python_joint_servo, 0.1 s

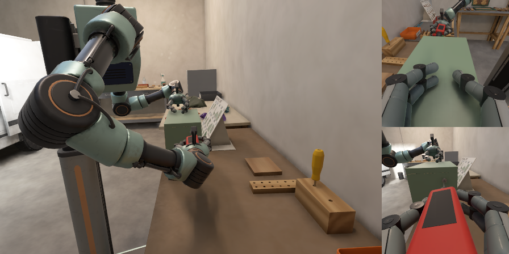R joints -45 51 111 149 -57 -37, 272 -203 211, 33 94 -3, 94 -33 2, 36, tips 0 -28 144, 12 23 146, -12 26 146. L joints -5 28 117 99 -98 15, 321 117 271, -22 -90 -36, -97 26 -4, 21, tips 0 20 146, 12 -19 147, -12 -18 146. Torso joints 775. Base. Camera 24 -895 458, 32 91 -25, 94 -34 -4
right.servo_j([-0.794, 0.884, 1.929, 2.593, -0.999, -0.643])
right.gripper.move(0.036)
right.move_thumb(0.000, -0.028, 0.144)
right.move_index(0.012, 0.023, 0.146)
right.move_middle(-0.012, 0.026, 0.146)
left.servo_j([-0.094, 0.481, 2.042, 1.731, -1.704, 0.255])
left.gripper.move(0.021)
left.move_thumb(0.000, 0.020, 0.146)
left.move_index(0.012, -0.019, 0.147)
left.move_middle(-0.012, -0.018, 0.146)
torso.move(0.775)
base.move(0.000, 0.000, 0.000)

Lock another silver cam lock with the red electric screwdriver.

right.servo_j([-0.785, 0.871, 1.952, 2.564, -0.980, -0.595])
right.gripper.move(0.021)
right.move_thumb(0.000, 0.004, 0.131)
right.move_index(0.012, -0.003, 0.136)
right.move_middle(-0.012, 0.002, 0.138)
left.servo_j([-0.094, 0.451, 2.018, 1.693, -1.739, 0.265])
left.gripper.move(0.026)
left.move_index(0.012, -0.018, 0.147)
left.move_middle(-0.012, -0.026, 0.151)
torso.move(0.774)
